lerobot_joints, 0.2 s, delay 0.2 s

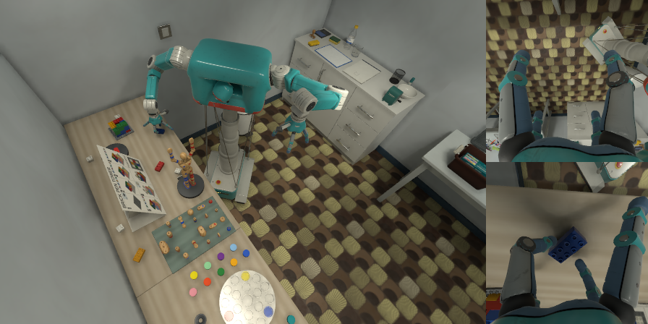R joints -34 49 -1 122 42 -78 9, 158 -458 39, 0 0 -100, 100 8 0, 44, tips 0 -29 123, 95 0 110, 0 28 123, -95 0 109. L joints 87 75 -51 95 -73 115 -46, 431 352 517, 0 0 -100, -1 -100 0, 126, tips 0 73 123, 73 0 123, 0 -73 123, -73 0 123. Torso joints 565. Base. Camera 1119 218 1321, -54 -4 -84, -19 98 7
{"right_j1.pos": -34.4, "right_j2.pos": 49.1, "right_j3.pos": -0.8, "right_j4.pos": 121.8, "right_j5.pos": 42.5, "right_j6.pos": -78.4, "right_j7.pos": 9.4, "right_grip.pos": 35, "right_thumb_x.pos": 0.0, "right_thumb_y.pos": -29.2, "right_thumb_z.pos": 122.9, "right_index_x.pos": 95.2, "right_index_y.pos": 0.0, "right_index_z.pos": 109.6, "right_middle_x.pos": 0.0, "right_middle_y.pos": 27.8, "right_middle_z.pos": 123.4, "right_ring_x.pos": -95.4, "right_ring_y.pos": 0.0, "right_ring_z.pos": 109.4, "left_j1.pos": 86.9, "left_j2.pos": 74.9, "left_j3.pos": -51.1, "left_j4.pos": 95.0, "left_j5.pos": -73.4, "left_j6.pos": 114.7, "left_j7.pos": -46.0, "left_grip.pos": 100, "left_thumb_x.pos": 0.0, "left_thumb_y.pos": 72.7, "left_thumb_z.pos": 123.1, "left_index_x.pos": 72.8, "left_index_y.pos": 0.0, "left_index_z.pos": 123.1, "left_middle_x.pos": 0.0, "left_middle_y.pos": -72.8, "left_middle_z.pos": 123.1, "left_ring_x.pos": -72.8, "left_ring_y.pos": 0.0, "left_ring_z.pos": 123.1, "t1.pos": 565.3, "forward.pos": 0.0, "left.pos": 0.0, "turn_left.pos": 0.0}

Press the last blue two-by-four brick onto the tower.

{"right_j1.pos": -33.4, "right_j2.pos": 47.7, "right_j3.pos": -2.9, "right_j4.pos": 118.7, "right_j5.pos": 40.7, "right_j6.pos": -76.3, "right_j7.pos": 8.5, "right_grip.pos": 22, "right_thumb_x.pos": 0.0, "right_thumb_y.pos": -20.6, "right_thumb_z.pos": 123.6, "right_index_x.pos": 96.2, "right_index_y.pos": 0.0, "right_index_z.pos": 108.9, "right_middle_x.pos": 0.0, "right_middle_y.pos": 18.5, "right_middle_z.pos": 123.5, "right_ring_x.pos": -96.2, "right_ring_y.pos": 0.0, "right_ring_z.pos": 108.6, "left_j1.pos": 86.9, "left_j2.pos": 74.9, "left_j3.pos": -51.1, "left_j4.pos": 95.0, "left_j5.pos": -73.4, "left_j6.pos": 114.7, "left_j7.pos": -46.0, "left_grip.pos": 100, "left_thumb_x.pos": 0.0, "left_thumb_y.pos": 72.7, "left_thumb_z.pos": 123.1, "left_index_x.pos": 72.8, "left_index_y.pos": 0.0, "left_index_z.pos": 123.1, "left_middle_x.pos": 0.0, "left_middle_y.pos": -72.8, "left_middle_z.pos": 123.1, "left_ring_x.pos": -72.8, "left_ring_y.pos": 0.0, "left_ring_z.pos": 123.1, "t1.pos": 565.4, "forward.pos": 0.1, "left.pos": 0.0, "turn_left.pos": 0.0}
